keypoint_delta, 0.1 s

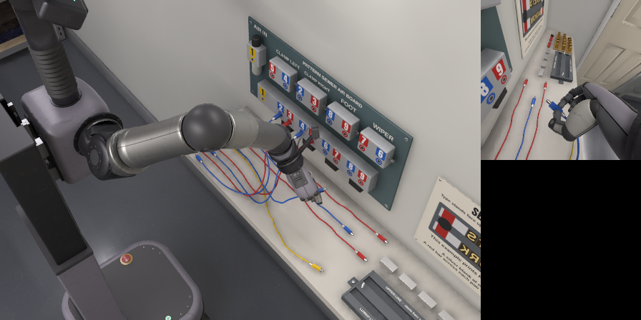R 153 1118 800, 39 88 28, 26 19 -95, 1, tips 15 28 89, 16 46 91, 5 38 52, -8 36 46. Base. Camera 1269, -3 77 63, 100 4 0

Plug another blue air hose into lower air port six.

R495493526478496522480497533t501509496i502491494m500500500r500500500
